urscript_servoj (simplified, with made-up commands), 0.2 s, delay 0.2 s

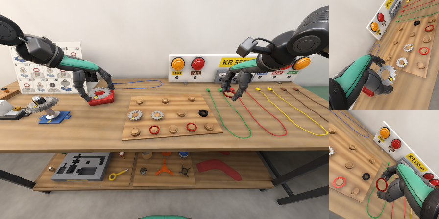R joints 115 72 -88 121 -102 76 -135, 496 -241 1053, 0 0 -100, 100 9 0, 37, tips 15 19 124, 24 71 126, 6 70 125, -10 42 57, -22 41 52. L joints 134 74 -109 114 102 -62 4, 493 237 1058, 1 0 -100, -81 58 -1, 74, tips 15 -6 124, 23 -99 126, 6 -92 125, -11 -43 56, -22 -42 51. Torso joints 218. Base. Head 0 33. Camera 157 -2 1275, 75 0 -67, 0 -100 0
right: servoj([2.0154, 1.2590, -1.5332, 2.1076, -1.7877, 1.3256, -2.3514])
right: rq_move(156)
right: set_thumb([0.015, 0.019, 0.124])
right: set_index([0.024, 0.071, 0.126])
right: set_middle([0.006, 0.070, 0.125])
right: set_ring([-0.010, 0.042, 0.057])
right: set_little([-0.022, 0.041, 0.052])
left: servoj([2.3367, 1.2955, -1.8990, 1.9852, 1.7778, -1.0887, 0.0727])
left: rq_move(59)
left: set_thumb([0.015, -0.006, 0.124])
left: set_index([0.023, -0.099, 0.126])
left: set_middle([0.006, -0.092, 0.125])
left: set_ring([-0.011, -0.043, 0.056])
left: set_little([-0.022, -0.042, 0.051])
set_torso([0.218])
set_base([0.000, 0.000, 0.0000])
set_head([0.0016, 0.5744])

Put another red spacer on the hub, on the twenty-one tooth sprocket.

right: servoj([2.0159, 1.2572, -1.5331, 2.1079, -1.7884, 1.3271, -2.3498])
right: rq_move(196)
right: set_thumb([0.015, 0.028, 0.123])
right: set_index([0.023, 0.067, 0.125])
right: set_middle([0.006, 0.067, 0.124])
right: set_ring([-0.011, 0.042, 0.058])
right: set_little([-0.021, 0.040, 0.053])
left: servoj([2.3365, 1.2972, -1.8989, 1.9848, 1.7789, -1.0886, 0.0706])
left: rq_move(99)
left: set_thumb([0.015, -0.013, 0.125])
left: set_middle([0.006, -0.086, 0.125])
left: set_ring([-0.011, -0.042, 0.056])
set_base([0.010, 0.102, 0.0001])
